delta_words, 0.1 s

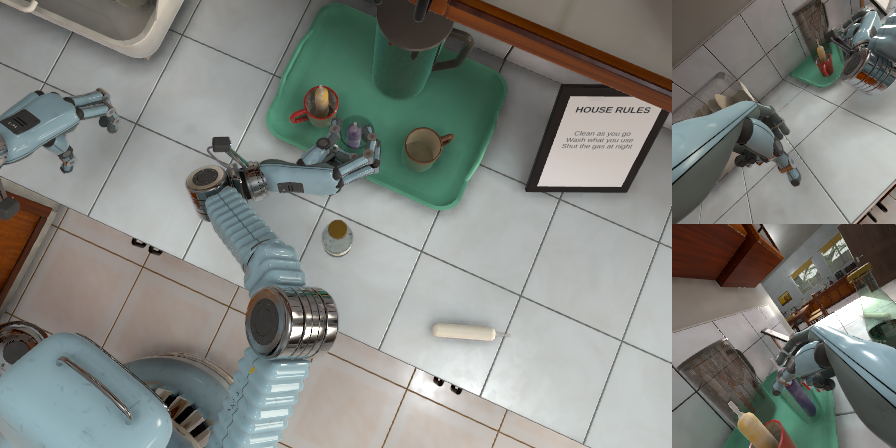R 26 935 292, 41 23 88, 91 -14 -39, 35, tips 16 63 127, 26 115 128, 7 115 127, -9 63 69, -20 60 61. L -392 914 265, -3 98 -18, -59 -16 -79, 75, tips 16 -43 128, 25 -135 128, 7 -135 128, -9 -63 71, -20 -61 63. Camera 1049, 0 99 15, 100 0 0

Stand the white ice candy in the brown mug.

R right 0 close 1t500501500i500500500m500500500r500500502l500501502 L close 1t500500500i500500500m500500500r500500500l501500500
